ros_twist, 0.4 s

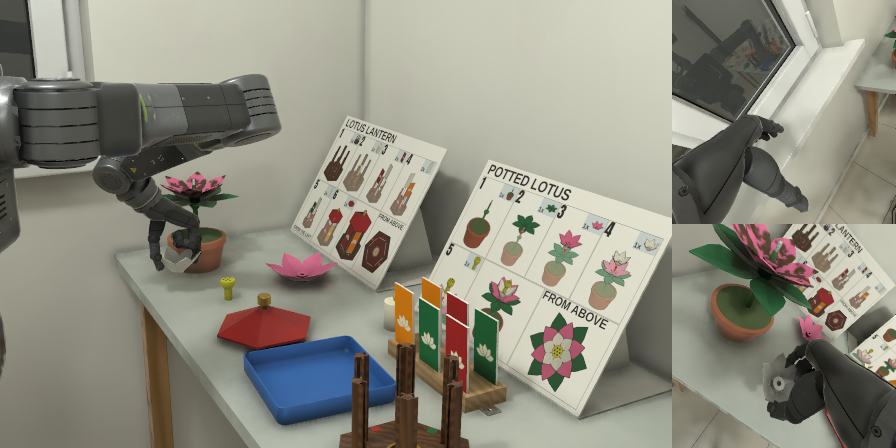R 486 -259 67, 0 0 -100, 54 -84 0, 35, tips 15 12 124, 16 81 125, 6 44 67, -10 42 60, -21 40 54. L 411 237 356, 0 0 -100, -100 0 0, 96, tips 15 12 123, 21 -106 124, 4 -106 125, -13 -107 122, -28 -104 102. Camera -967 -557 591, 95 0 -30, 0 -100 0

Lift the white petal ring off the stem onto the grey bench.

right_twist: {linear: {x: -0.002, y: 0.000, z: -0.089}, angular: {x: 0.00, y: 0.01, z: 0.00}}
right_gripper: {position: 0.020}
right_thumb: {thumb_x: 0.000, thumb_y: -0.008, thumb_z: 0.001}
right_index: {index_x: -0.002, index_y: 0.008, index_z: 0.001}
right_middle: {middle_x: 0.000, middle_y: 0.000, middle_z: -0.003}
right_ring: {ring_x: 0.000, ring_y: 0.000, ring_z: -0.002}
right_little: {little_x: 0.000, little_y: 0.000, little_z: 0.000}
left_twist: {linear: {x: 0.000, y: 0.000, z: 0.000}, angular: {x: 0.00, y: 0.00, z: 0.00}}
left_gripper: {position: 0.096}
left_thumb: {thumb_x: 0.000, thumb_y: 0.000, thumb_z: 0.000}
left_index: {index_x: 0.000, index_y: 0.000, index_z: 0.000}
left_middle: {middle_x: 0.000, middle_y: 0.000, middle_z: 0.000}
left_ring: {ring_x: 0.000, ring_y: 0.000, ring_z: 0.000}
left_little: {little_x: 0.000, little_y: 0.000, little_z: 0.000}
